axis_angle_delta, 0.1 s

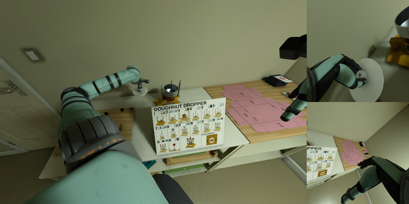R 406 10 482, 0 0 -100, 100 0 0, 81, tips 13 -10 103, 18 89 104, 3 90 105. L 353 619 211, -1 0 -100, -59 -81 1, 20, tips 13 -23 104, 18 -55 105, 3 -55 105. Base. Head 52 41. Camera 71 69 655, 42 59 -69, 79 -61 -4

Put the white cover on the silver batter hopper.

left position: 4.6 -1.3 2.1; rotation: 0.01 -0.07 -1.00 9.2; gripper: 0.6; thumb: 0.1 -1.3 -0.4; index: -0.1 0.6 -0.2; middle: 0.0 0.5 -0.2
base: 0.0 0.0 0.0
